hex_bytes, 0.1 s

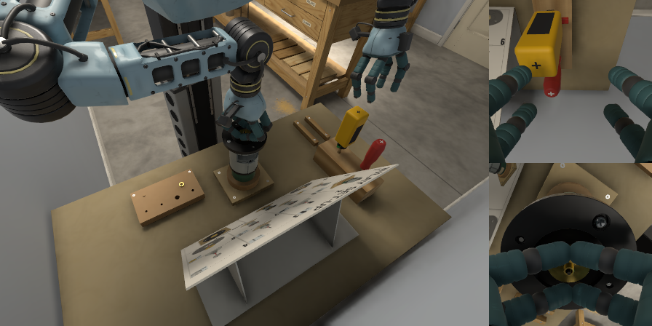R 7 427 401, 0 100 0, -88 -1 47, 0, tips 19 -7 108, 19 7 108, -19 8 108, -19 -6 108. L 317 347 482, 15 95 -26, 86 0 50, 61, tips 18 38 131, 19 -39 131, -19 -38 131, -19 39 131. Base. Camera 1442, 2 80 60, 100 -2 0

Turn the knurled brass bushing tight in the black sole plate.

7FF7FC8077FF8015B7FFF800800800800800800800800800800800800800800800800800800765800800800800800800800800800800800800800800800
